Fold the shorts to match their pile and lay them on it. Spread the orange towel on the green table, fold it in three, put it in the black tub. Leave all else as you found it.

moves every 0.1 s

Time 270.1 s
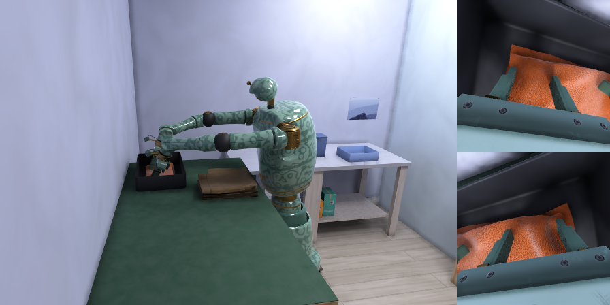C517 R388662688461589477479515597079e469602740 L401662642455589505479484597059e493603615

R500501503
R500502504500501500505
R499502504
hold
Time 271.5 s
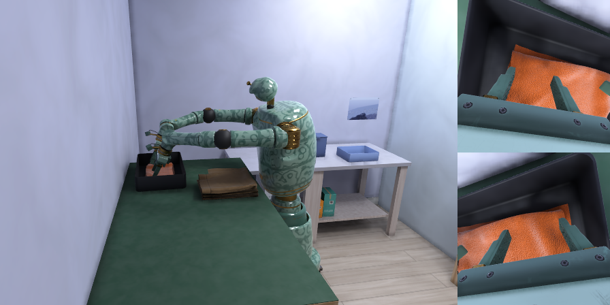C517 R390653690461589478480515597083e469596746 L403653643455589505480484597062e493597610

R513469502502500498500 L511469500499501498500
R515470503502500497500 L513469500499501497505
R517469503502500497500 L515470498499501496500
R518470503502500497503 L518471498499501496506
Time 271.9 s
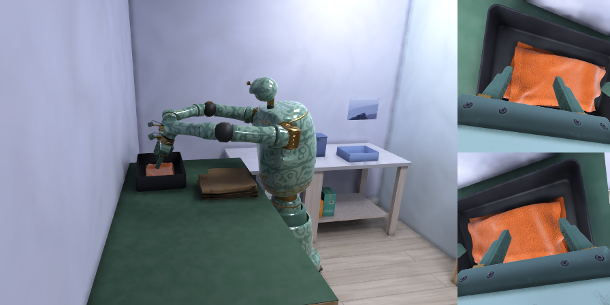C517 R396640691464591480480513597083e470587750 L408640642459591504480486597071e494587606

R519472503503500497500 L520472497499501496500
R521475503503500496500 L520474496499501496503
R522477504502500496500 L521477496499501497500
R522479505502500497500 L522479497500501497500
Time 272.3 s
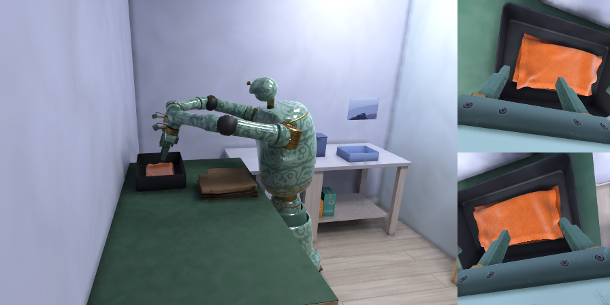C517 R405629692468593483481511598086e473578754 L416628641463593504481489598080e497578600

R523481505502500497500 L523481496500501496500
R524482506502500497500 L523482495499501496504
R525483506502500497500 L525483495499500497500
R526483507501500497500 L527483495499500497500
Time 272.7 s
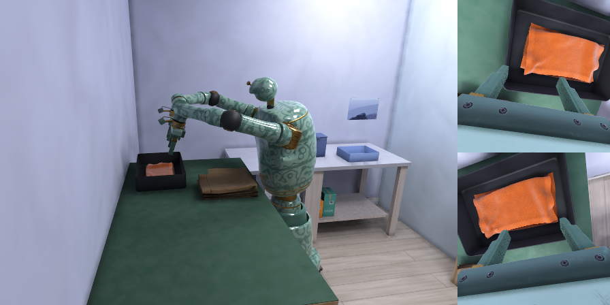C517 R415621695472595486482509598086e476572759 L427620639468595503482490598084e502571593

R528484507501500497500 L528483494499501496500
R529485508502501497503 L529484494500501496503
R530486508502500497500 L531486493500500497500
R532487508502500497500 L533488492499500497500
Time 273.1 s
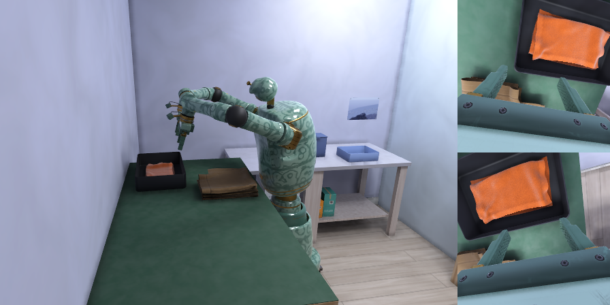C517 R427614698475596488482507598086e480567766 L439614636472596503482492598087e508566586

R533488509501500497500 L534489492499501497500
R533490509501500497500 L533489492499501496500
R530492509502500497500 L531492493
R526494508 L528495494500500497503
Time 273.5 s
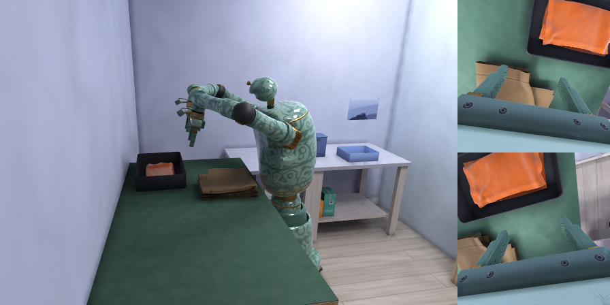C517 R441610702479597490483506598089e485563772 L454609633476597502483494598087e515562578

R519497505501500498500 L520496495
R512498503 L512498497499500498500
R506499501 L505499498
hold
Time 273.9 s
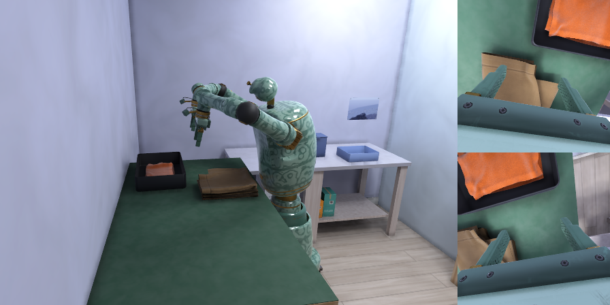C517 R447609704480598491483505598089e487563775 L460609632479598501483495598090e517560576

hold
hold
L501500501
hold
hold
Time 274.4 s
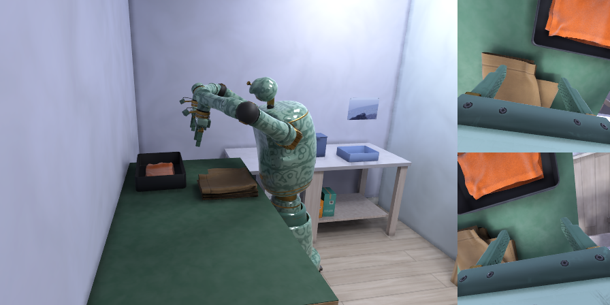C517 R447609703481598491483505598089e487563775 L460609632479598501483495598090e517560576

hold
hold
hold
hold
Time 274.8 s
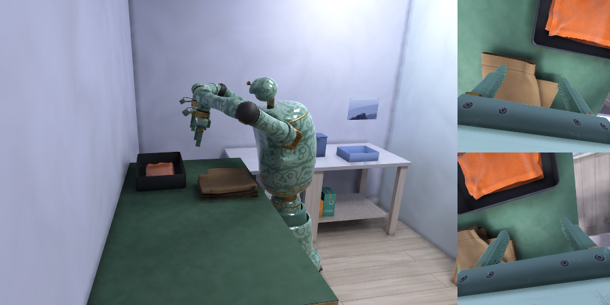C517 R447609703481598491483505598089e487563775 L460609632479598501483495598090e517560576

hold
hold
hold
hold
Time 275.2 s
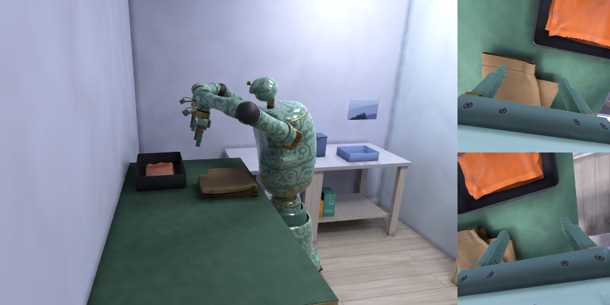C517 R447609703481598491483505598089e487563775 L460609632479598501483495598090e517560576

done
